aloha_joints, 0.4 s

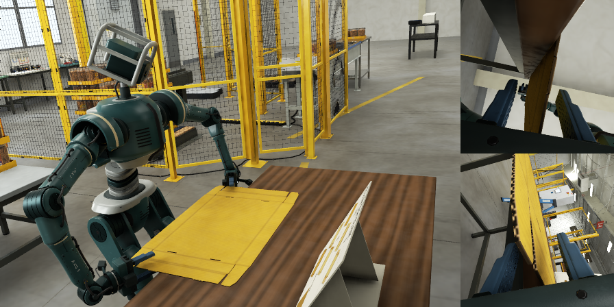R joints 41 72 -119 84 34 76 -83, 268 -299 0, 42 91 0, 0 0 100, 50. L joints 21 73 -91 82 25 74 -76, 279 308 -3, 42 -91 0, 0 0 100, 50. Torso joints 427. Base. Camera 1063 -1251 730, -42 85 -30, 90 42 -9
[0.367, 1.277, -1.593, 1.422, 0.434, 1.291, -1.322, 0.45, 0.724, 1.259, -2.085, 1.468, 0.592, 1.334, -1.454, 0.45, 0.427, 0.000, 0.000, 0.000]

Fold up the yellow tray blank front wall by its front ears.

[0.355, 1.283, -1.594, 1.436, 0.437, 1.291, -1.335, 0.00, 0.716, 1.264, -2.087, 1.477, 0.592, 1.333, -1.454, 0.01, 0.427, 0.000, 0.000, 0.000]
